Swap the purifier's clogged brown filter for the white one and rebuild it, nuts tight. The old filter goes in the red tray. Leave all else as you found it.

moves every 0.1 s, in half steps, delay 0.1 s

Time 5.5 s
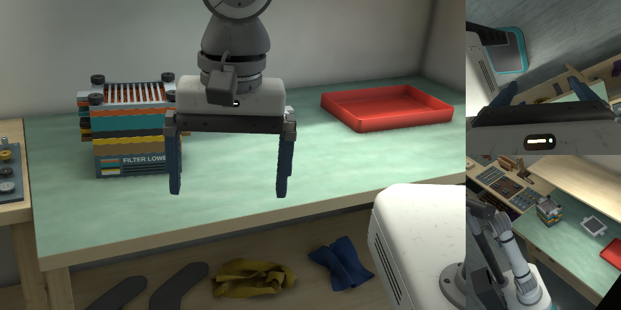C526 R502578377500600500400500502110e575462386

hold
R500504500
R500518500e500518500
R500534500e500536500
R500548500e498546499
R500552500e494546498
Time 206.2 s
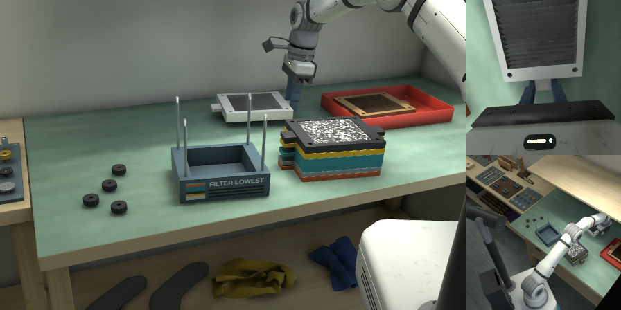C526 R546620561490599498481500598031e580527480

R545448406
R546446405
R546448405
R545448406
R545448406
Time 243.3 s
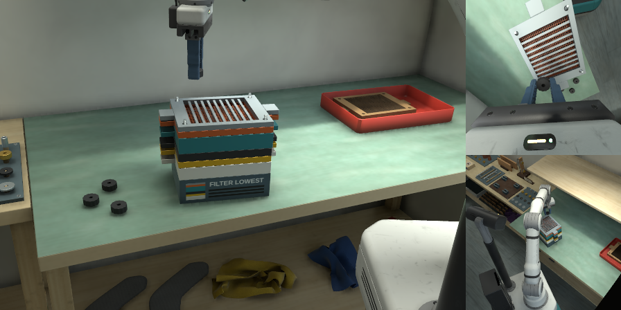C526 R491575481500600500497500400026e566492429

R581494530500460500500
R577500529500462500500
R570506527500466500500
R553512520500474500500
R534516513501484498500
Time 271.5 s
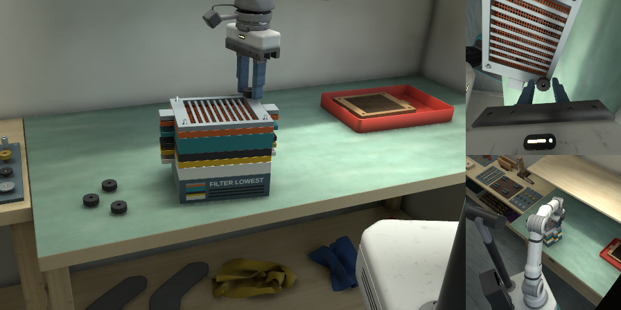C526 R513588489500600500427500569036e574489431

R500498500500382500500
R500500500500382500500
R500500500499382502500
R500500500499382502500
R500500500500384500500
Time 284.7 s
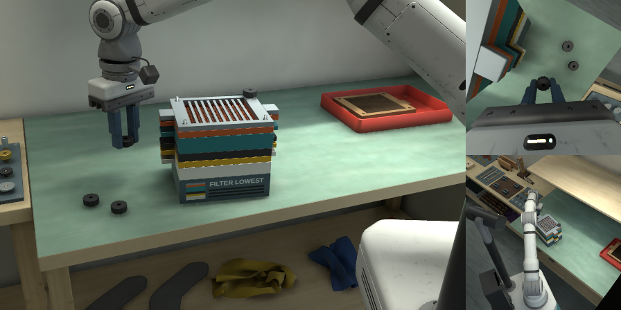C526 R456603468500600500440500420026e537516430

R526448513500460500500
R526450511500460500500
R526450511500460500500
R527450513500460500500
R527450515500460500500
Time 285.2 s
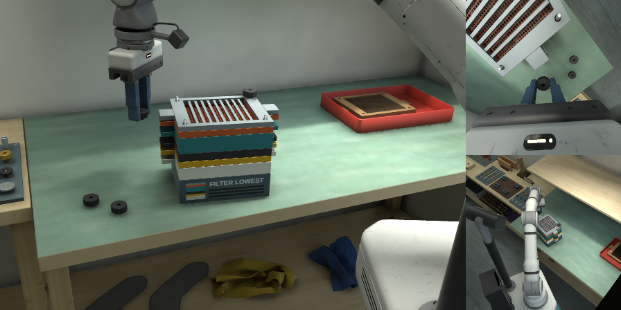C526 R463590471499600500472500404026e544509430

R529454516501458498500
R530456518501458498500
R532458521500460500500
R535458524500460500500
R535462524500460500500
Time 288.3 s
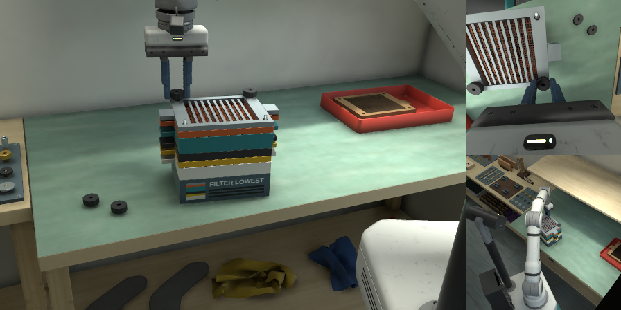C526 R478587482500600500400500499026e553502433

R499502498500608500500
R499502498500610500500
R499502498498610499500
R499502498498608499500
R497502497498608499500
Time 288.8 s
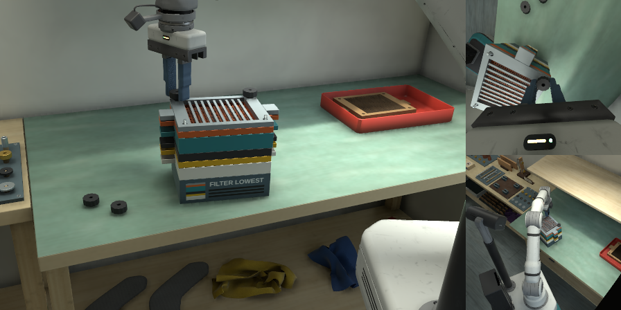C526 R478587482500600500441500581026e553502433

R496502499500610500500
R496502499498610499500
R496502499498602499500
R496502499498566499500
R498502499500528500500
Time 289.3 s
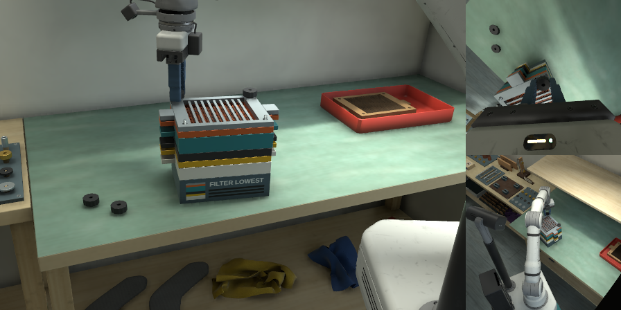C526 R478587482500600500529500596026e553502433

hold
hold
R498502501498500499510
R498502501498500499509
hold
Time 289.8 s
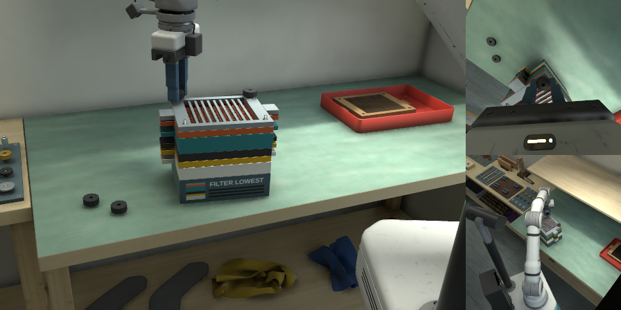C526 R478587482500600500534500594027e553502433

R498502499
R501500498500492500500
R500500500500452500500
R500498500500410500500
R500498500499388502500
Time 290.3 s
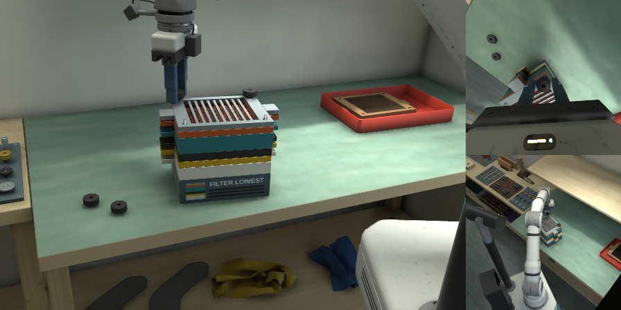C526 R478588482500600500513500599035e552503434

R500498500499384502500
R502500501500382500500
R500500500500382500500
R501500498500382500500
R500500500499382502500
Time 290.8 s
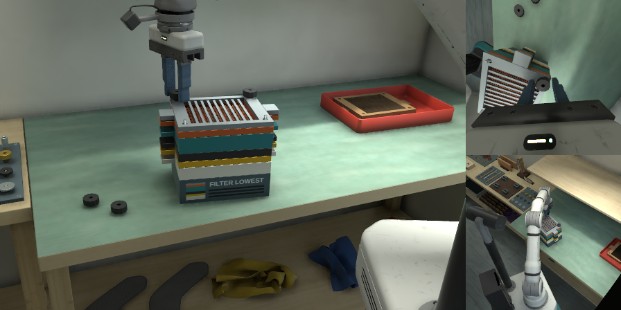C526 R478588482500600500422500562035e553503433

R500500500499382502500
R500500500500382500500
R500498500500382500500
R500498500500382500500
R500500500500384500500
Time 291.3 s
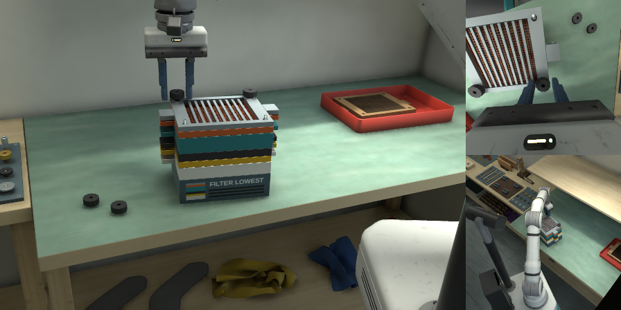C526 R478588482500600500407500463035e553502433

R500500500500384500500
R500500500500382500500
R500498500499382502500
R500500500499382502500
R500500500500382500500
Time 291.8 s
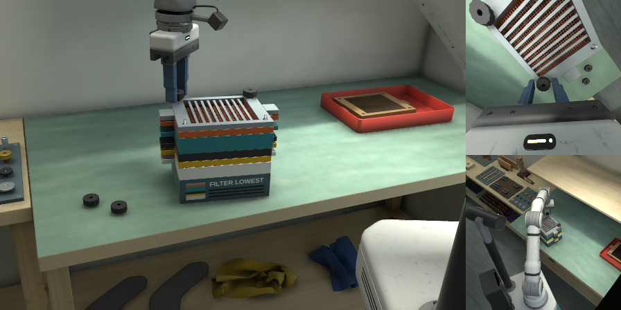C526 R478587482500600500484500401035e553502433

R500500500500382500500
R500498500500382500500
R502498499500382500500
R500500500502382501500
R500500500499382502500
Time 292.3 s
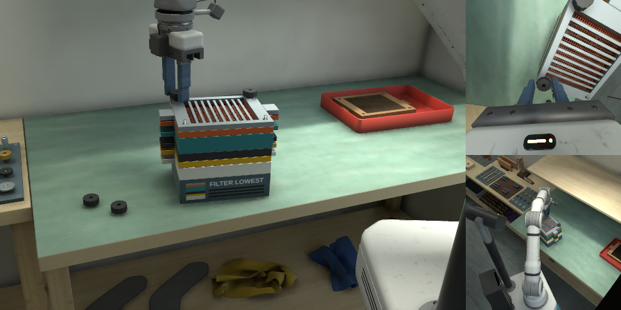C526 R478587482500600500578500437035e553502433

R500500500499384502500
R500498500500384500500
R500498500500382500500
R500500500500382500500
R500500500499390502500
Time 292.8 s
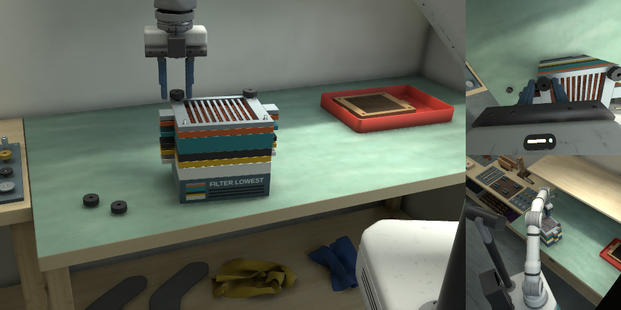C526 R478587482500600500594500535035e553502434

R501500498499428502500
hold
hold
R500498500500500500483
hold
hold
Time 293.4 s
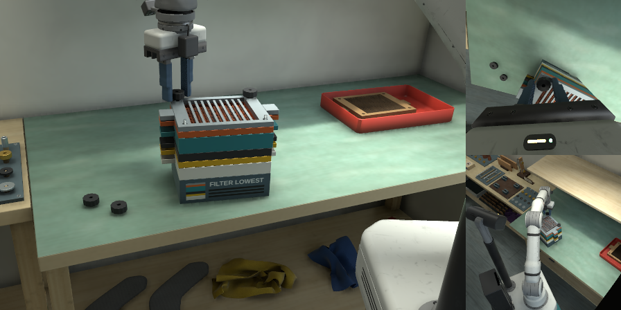C526 R478587482500600500571501571035e553502433

R500500500
hold
hold
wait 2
R500500500500546500500
R500500500500592500500
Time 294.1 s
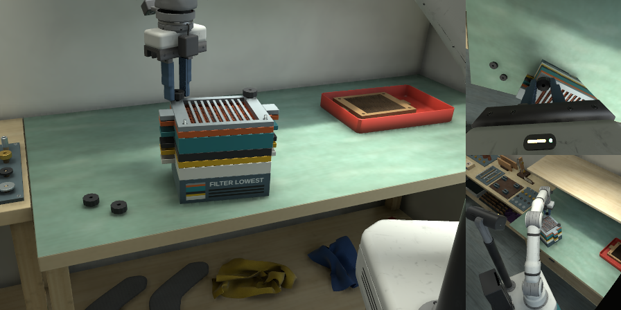C526 R478587482500600500572500569027e553502433

R500500500501616498500
R500500500501618498500
R500500500501618498500
R500500500501618498500
R500500500501618498500
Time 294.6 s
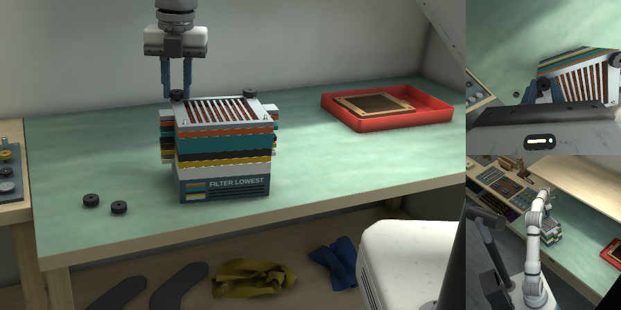C526 R478587482499600500597501475027e553502433

R500500500501618498500
R500500500501618498500
R500500500498618499500
R500500500498618499500
R500500500498618499500
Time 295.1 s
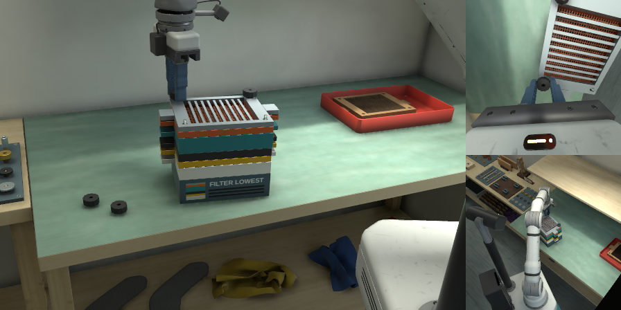C526 R478587482499600501527501404027e553502433

R500500500498618499500
R500500500498618499500
R500500500498618499500
R500500500498618499500
R500500500498618499500
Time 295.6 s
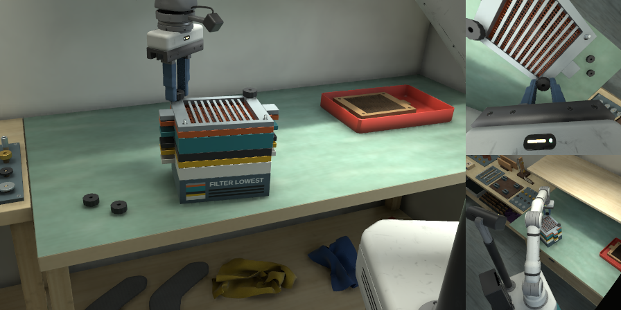C526 R478587482500600501430500428027e553502433

R500500500500618500500
R500500500500618500500
R500500500500618500500
R500500500500618500500
R500500500500618500500
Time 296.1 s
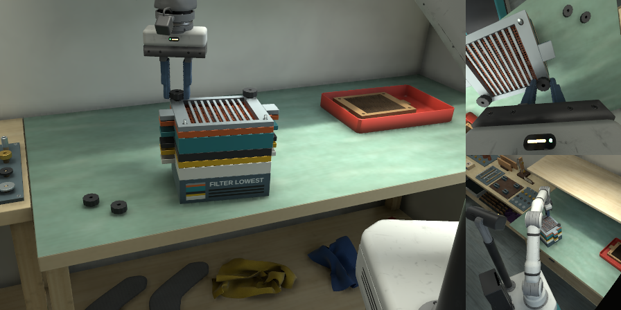C526 R478587482500600500403500524027e553502433

R500500500500616500500
R500500500500616500500
R500500500500618500500
R500500500500618500500
R500500500498618499500
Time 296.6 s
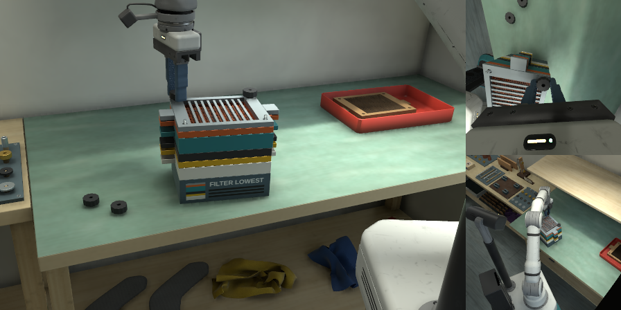C526 R478587482500600500471500596027e553502433

R500500500498610499510
R500500500500572500509
R500500500500530500500
hold
hold
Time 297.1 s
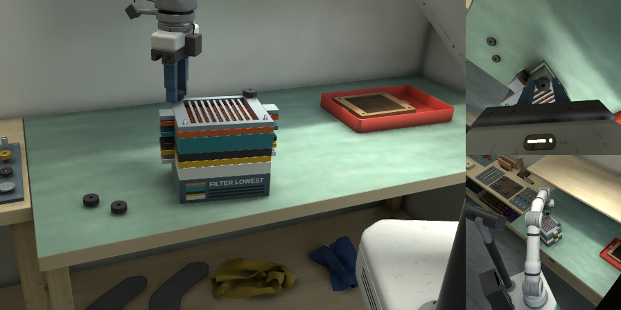C526 R478588482500600500534500594036e553502433

hold
R500500500500452500500
R500500500500406500500
R500500500500384500500
R500500500500384500500
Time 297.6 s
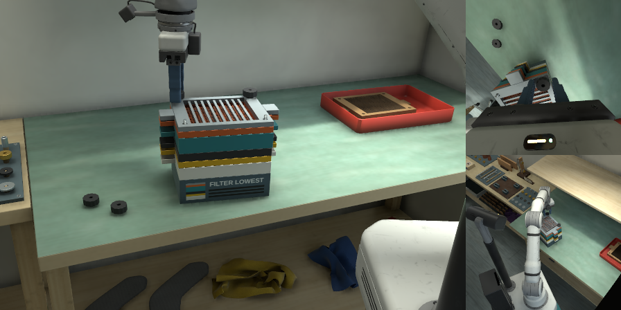C526 R478588482500600500483500598036e553502433

R500500500500382500500
R500500500500382500500
R501500498500382500500
R501498498500382500500
R500498500500382500500
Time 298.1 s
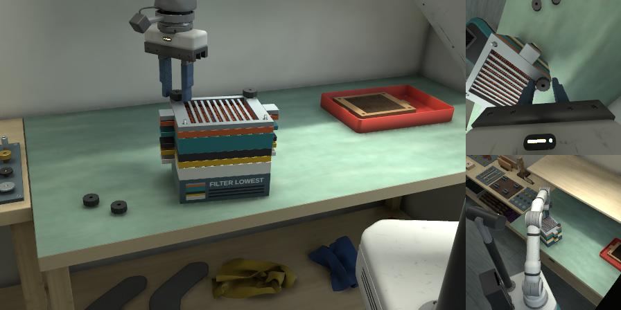C526 R478588482500600500406500535036e553502433

R500500500500382500500
R500500500500382500500
R500500500500384500500
R500498500500384500500
R500500500500382500500
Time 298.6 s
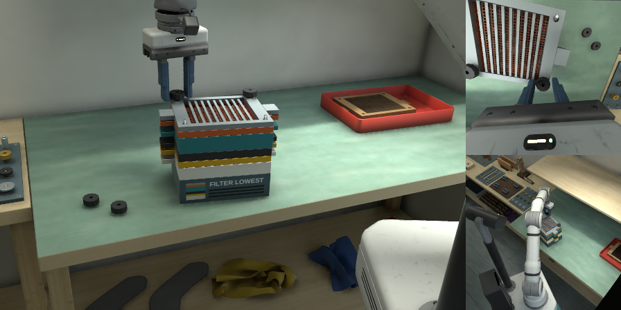C526 R478588482500600501422500437036e553502433

R500500500500382500500
R500500500500382500500
R500500500500382500500
R500500500500382500500
R500500500500382500500
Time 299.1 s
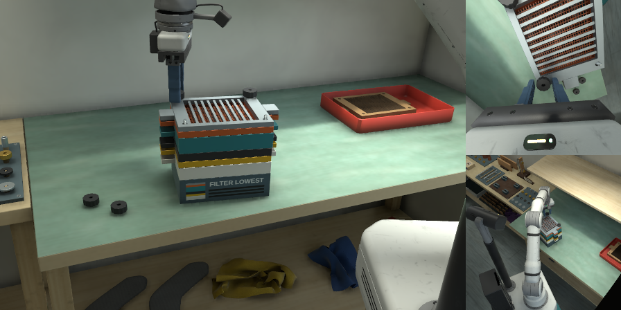C526 R478588482500600500516500401036e553502433

R500498500500382500500
R500498500499382502500
R500500500499384502500
R500500500500384500500
R500500500500382500500
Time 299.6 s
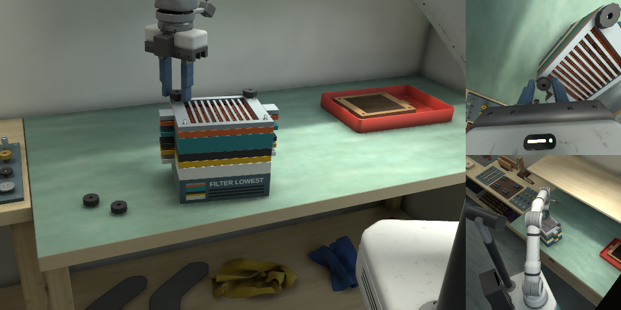C526 R478588482500600500593500463036e553502434

R501500498500382500500
R502500501500382500500
R500500500502382501500
R500500500499390502500
R501498498499428502500
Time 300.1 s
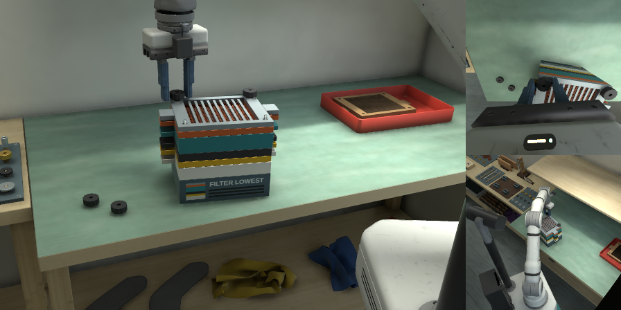C526 R478588482500600500579500561036e553502433

hold
hold
R500500500500500500482
hold
hold
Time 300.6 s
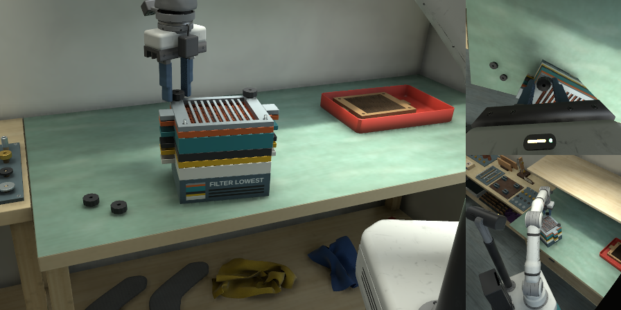C526 R478588482500600500571500571029e553502433

hold
hold
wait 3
R500500500500546500500
R500500500500592500500
R500500500500616500500
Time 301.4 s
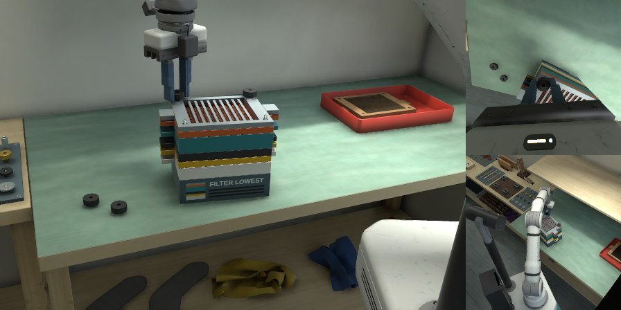C526 R478588482499600500584500555026e553502433

R500500500500618500500
R500500500498618499500
R500500500498618499500
R498500499498618499500
R498500499499618498500
